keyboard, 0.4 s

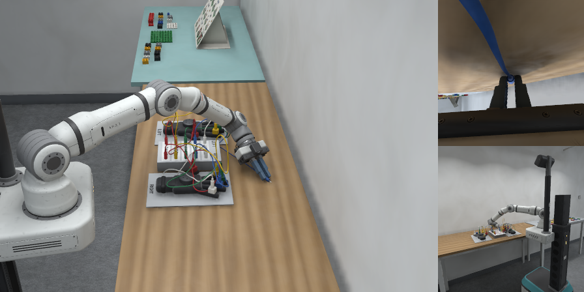R 174 1035 1554, 47 58 -67, 82 0 58, 11. Base. Camera 1051, 1 51 86, 100 -1 0

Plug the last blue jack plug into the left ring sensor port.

> a1 r70 w1 x10
